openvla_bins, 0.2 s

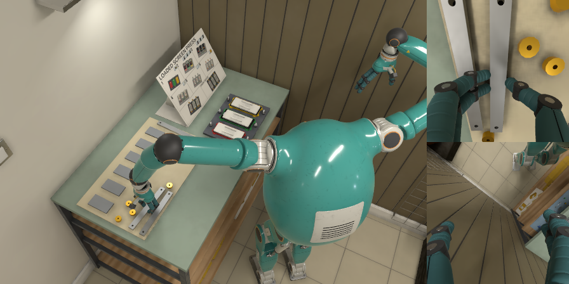R 662 -233 1594, 0 62 79, -97 18 -15, 126, tips 0 -75 146, 12 74 147, -12 74 147. L -274 267 1615, -1 61 79, -84 -43 33, 20, tips 0 19 146, 12 -18 146, -12 -18 146. Base. Camera 2262, 0 -62 -79

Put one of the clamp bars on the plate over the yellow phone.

128 128 128 128 128 128 255 128 128 128 128 128 128 128 128 128 129 124 122 128 128 128 11 128 128 128 128 128 128 128 128 128 128 128 128
